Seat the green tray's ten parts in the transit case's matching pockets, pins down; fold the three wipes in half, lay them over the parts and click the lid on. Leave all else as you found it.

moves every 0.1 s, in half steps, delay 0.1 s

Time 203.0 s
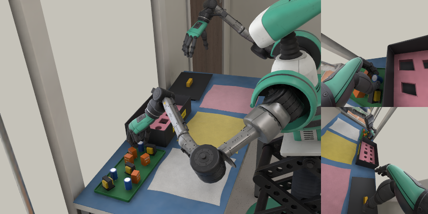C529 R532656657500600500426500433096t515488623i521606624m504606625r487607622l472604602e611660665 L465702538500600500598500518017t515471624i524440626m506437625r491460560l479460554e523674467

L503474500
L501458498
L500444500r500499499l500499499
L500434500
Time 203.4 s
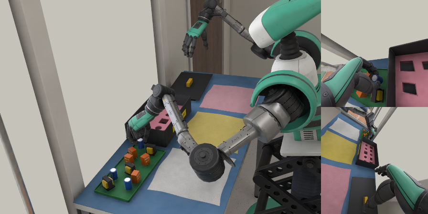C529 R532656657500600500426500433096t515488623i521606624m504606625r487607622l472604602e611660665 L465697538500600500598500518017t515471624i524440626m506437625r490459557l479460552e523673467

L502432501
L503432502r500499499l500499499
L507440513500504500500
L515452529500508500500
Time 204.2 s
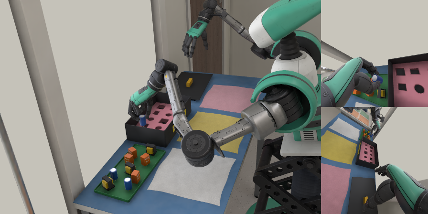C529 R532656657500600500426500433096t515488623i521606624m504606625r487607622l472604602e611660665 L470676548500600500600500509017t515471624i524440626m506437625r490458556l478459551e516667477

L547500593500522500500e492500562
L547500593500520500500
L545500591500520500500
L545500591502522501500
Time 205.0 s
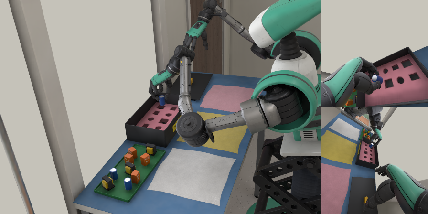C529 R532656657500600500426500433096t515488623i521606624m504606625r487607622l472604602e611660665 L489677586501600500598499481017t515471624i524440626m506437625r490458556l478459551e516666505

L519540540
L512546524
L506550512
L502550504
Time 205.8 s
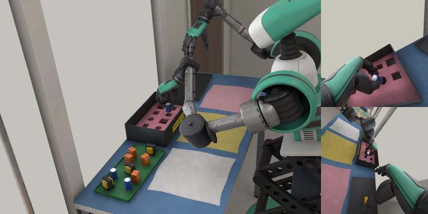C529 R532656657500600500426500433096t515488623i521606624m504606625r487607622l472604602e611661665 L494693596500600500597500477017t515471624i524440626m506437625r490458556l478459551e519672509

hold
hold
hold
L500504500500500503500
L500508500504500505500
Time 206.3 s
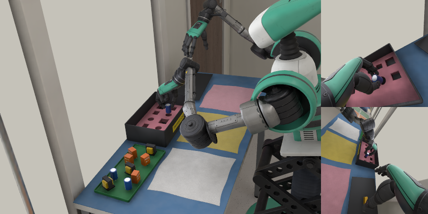C529 R532656657500600500426500433096t515488623i521606624m504606625r487607622l472604602e611661665 L494694596500600500597500477017t515471624i524440626m506437625r490458556l478459551e519673509

L500512500504500505500
L501512498504500505500
L502510501
L502510501
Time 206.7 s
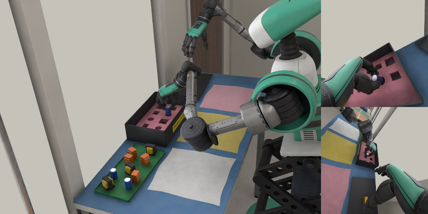C529 R532656657500600500426500433096t515488623i521606624m504606625r487607622l472604602e611661665 L493696596496600503597504477017t515471624i524440626m506437625r490458556l478459551e519674508

L500510500
L500512500
L500510500
L500512500
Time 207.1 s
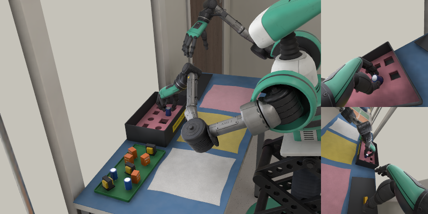C529 R532656657500600500426500433096t515488623i521606624m504606625r487607622l472604602e611661665 L494699596496600503597504477017t515471624i524440626m506437625r490458556l478459551e520675507

L498510499
L498510499
L500510500
L500510500
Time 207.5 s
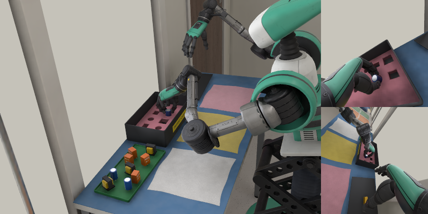C529 R532656657500600500426500433096t515488623i521606624m504606625r487607622l472604602e611661665 L494701596496600503597504477017t515471624i524440626m506437625r490458556l478459551e520676507

L500500500
hold
hold
hold
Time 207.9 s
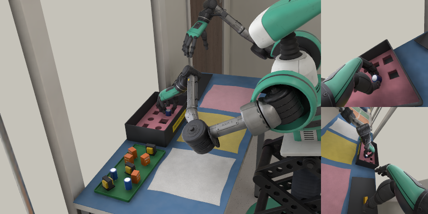C529 R532656657500600500426500433096t515488623i521606624m504606625r487607622l472604602e611661665 L493701597496600503597504477017t515471624i524440626m506437625r490458556l478459551e520676507

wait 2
Lt501486496r500499500
Lt500493499i499504499m500504499
Lt500501500i500499500m500499500r500501500
Lr500501500
Lt500501500i500498500m500498500
L501500498t500502500i500498500m500498500
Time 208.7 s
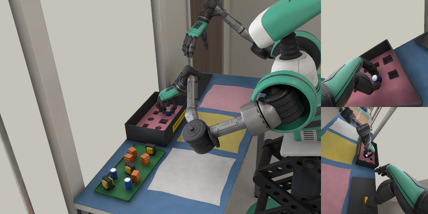C529 R532656657500600500426500433096t515488623i521606624m504606625r487607622l472604602e611661665 L493701597496600503597504477021t515473625i524438626m506436626r490458556l478459551e520676507

Lt500503500i500496500m500497500
Lt500506500i500492500m500495500r500502502l500501503
Lt500503500r500501506
Lr500501505l501502506
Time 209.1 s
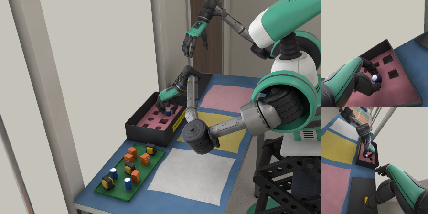C529 R532656657500600500426500433096t515488623i521606624m504606625r487607622l472604602e611661665 L494701596496600503597504477030t515477625i524432626m506431626r490459557l478459552e520677507

hold
Lr500500502l500500503
Lr500500502l500500503
Ll500500502
Lr500500502
Lr500500502l500500501
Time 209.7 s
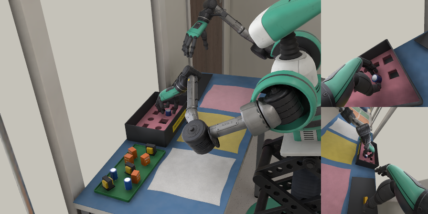C529 R532656657500600500426500433096t515488623i521606624m504606625r487607622l472604602e611661665 L494701596496600503597504477033t515477625i524429626m506430626r490460564l478461559e520677507

hold
Lt500499500i500501500r500500502
L500494500t500502500i500498500m500498500
L500486500
L500470500
L500450500500500497500
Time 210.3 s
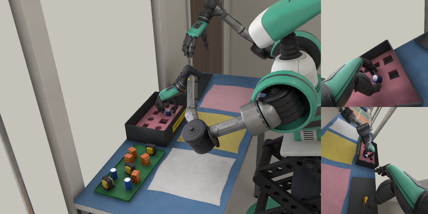C529 R532656657500600500426500433096t515488623i521606624m504606625r487607622l472604602e611661665 L494700596496600503597504477035t515478625i524428626m506428626r490460566l478461560e520676507

L500436497498500496500
L498432493496500495500
L491440475495500496500
L484458449497502498500
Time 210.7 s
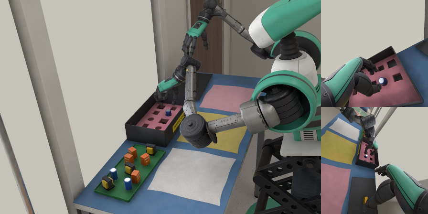C529 R532656657500600500426500433096t515488623i521606624m504606625r487607622l472604602e611661665 L493689596499600502597502477036t514479625i524428626m506428626r490460566l478461560e518671509

L477478426498504499500e486496433
L472490409e491502414
L468496401500504500500e498506405
L468500399498504499500e505506402
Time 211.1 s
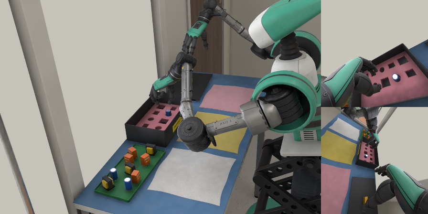C529 R532656657500600500426500433096t515488623i521606624m504606625r487607622l472604602e611661665 L489683582499600500597501475036t515479625i524428626m506428626r490460566l478461560e516670498

L469502397498506499500
L468500399
L468498399500504500500
L468498399500504497500
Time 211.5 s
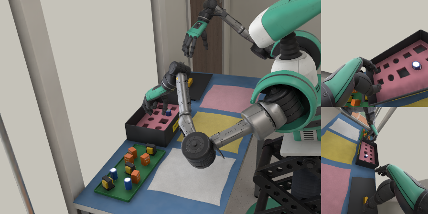C529 R532656657500600500426500433096t515488623i521606624m504606625r487607622l472604602e611661665 L482683561499600500596501472036t515479625i524428626m506428626r490460566l478461560e518671478

L468500399498504499500
L468500399500504500500
L469500397500504500500
L469500397500504500500e546464414
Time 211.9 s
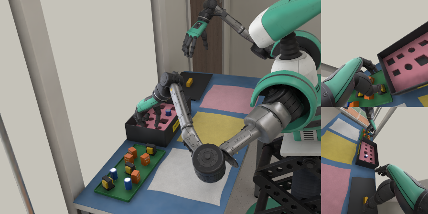C529 R532656657500600500426500433096t515488623i521606624m504606625r487607622l472604602e611661665 L475683540499600500595501469036t515479625i524428626m506428626r490460566l478461560e525669459

L468502399500504500500e550458420
L468504399500504500500e551454428
L468512401500504497500e552448434
L469520403500504500500e553444442
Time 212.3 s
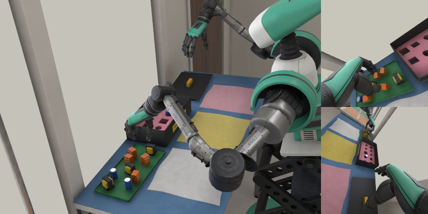C529 R532656657500600500426500433096t515488623i521606624m504606625r487607622l472604602e611660665 L468683519499600500594501466036t515479625i524428626m506428626r490460566l478461560e535661442

L470524405500504500500e551438451
L471526407500504500500e545434462
L472526409500504500500
L474526416500504500500
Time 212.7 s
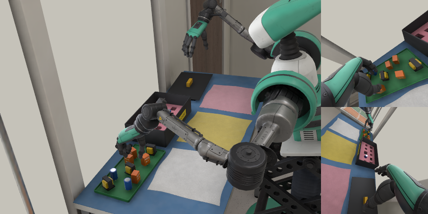C529 R532656657500600500426500433096t515488623i521606624m504606625r487607622l472604602e611660665 L462688499500600500593500463036t515479625i524428626m506428626r490460566l478461560e545648431

L479520436
L488514457500502500500
L494506478
hold
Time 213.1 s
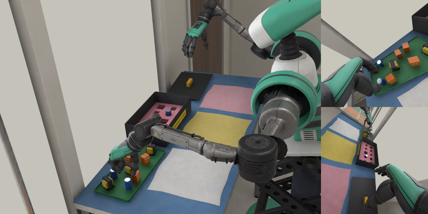C529 R532656657500600500426500433096t515488623i521606624m504606625r487607622l472604602e611661665 L458692486500600500592500461036t515479625i524428626m506428626r490460566l478461560e550641428

hold
hold
L500504500
L500510500
L501520498500502500500
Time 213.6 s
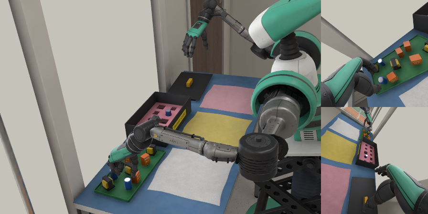C529 R532656657500600500426500433096t515488623i521606624m504606625r487607622l472604602e611661665 L457693485500600500592500461036t515479625i524428626m506428626r490460566l478461560e550640428

L500528497
L498532496500504500500
L500532497
L500524497500502500500
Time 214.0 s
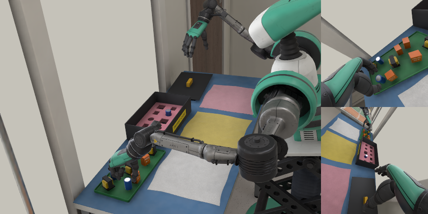C529 R532656657500600500426500433096t515488623i521606624m504606625r487607622l472604602e611661665 L457698484500600500591500459036t515479625i524428626m506428626r490460566l478461560e550641428

L501514498
hold
hold
hold
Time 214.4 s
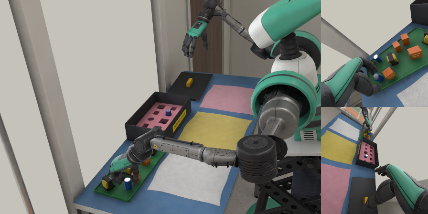C529 R532656657500600500426500433096t515488623i521606624m504606625r487607622l472604602e611661665 L457701484500600500591500458036t515479625i524428626m506428626r490460566l478461560e550642428

hold
Lt500496500i500505500m500504500
Lt500493500i500507500m500506500
Li500507500m500506500
Lt500494500i500507500m500506500
Lt500495500i500507500m500506500
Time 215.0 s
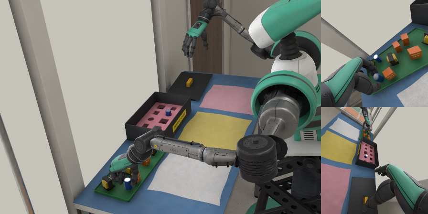C529 R532656657500600500426500433096t515488623i521606624m504606625r487607622l472604602e611661665 L457701484500600500591500458025t515473625i524434626m506433626r490460566l478461560e550641428

L500500500t500500499i500502499m500506499
Lt501500499m500506499
Lm500506500
Li500501500m500500499
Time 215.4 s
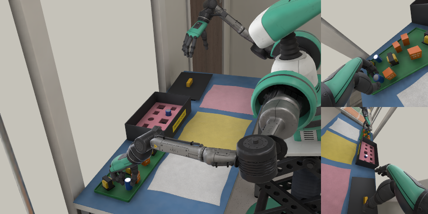C529 R532656657500600500426500433096t515488623i521606624m504606625r487607622l472604602e611661665 L457701484500600500591500458020t514473624i524436626m506440625r490460566l478461560e550642428

Lt500493499i499504499m500501499r500500499l501500499
Lt500488498i499506499m500502498r500500497l501500497
hold
Li499507498m500505498r500500497
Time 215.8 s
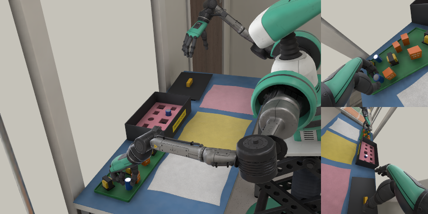C529 R532656657500600500426500433096t515488623i521606624m504606625r487607622l472604602e611661665 L457702484500600500591500458018t515472624i524437625m506441625r491460565l479461558e550642428

Lr500500497l501500498
Lt501490497l501500498
Lt501489497r499500497l500500498
Lr499500497l500500498
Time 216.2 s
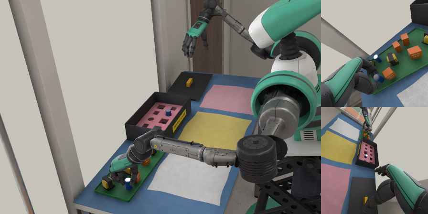C529 R532656657500600500426500433096t515488623i521606624m504606625r487607622l472604602e611661665 L457702484500600500591500458017t514471624i524437625m507441625r491460561l480461555e550642428

L500498500t502488497l500500498
L500492500i499507498r500499497l500499498
L500484500l500499498
L501466498m499505498
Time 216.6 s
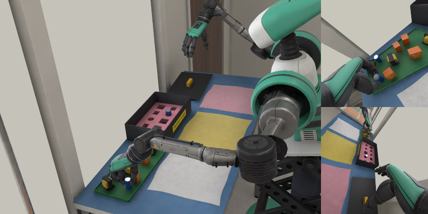C529 R532656657500600500426500433096t515488623i521606624m504606625r487607622l472604602e611661665 L457701484500600500591500458017t514471624i524437625m507441625r490460558l479460553e550642428

L501450498t501487497r500499499l500499499
L502438501
L503438512r500498499l500499499
L509446535t502487496i499508497
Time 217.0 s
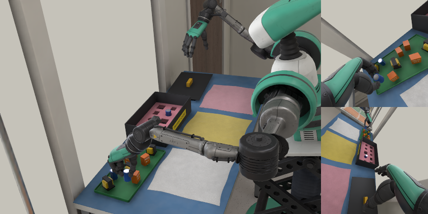C529 R532656657500600500426500433096t515488623i521606624m504606625r487607622l472604602e611661665 L457690484500600500591500458016t514471624i524437626m506442625r490459557l478459551e551640428

L517458559498500499500t502486496
L523468581
L527474595500498500500i498509498m500505498
L530476602
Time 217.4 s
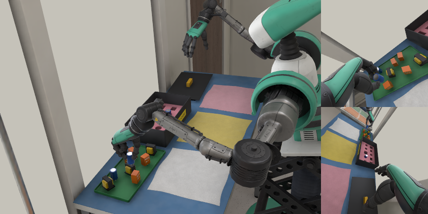C529 R532656657500600500426500433096t515488623i521606624m504606625r487607622l472604602e611661665 L461682497500600500591500458016t514470624i525437625m506442625r490457556l478458551e546646430

L531476603500498500500
L530480605500498500500
L528482603
L530486602500498500500
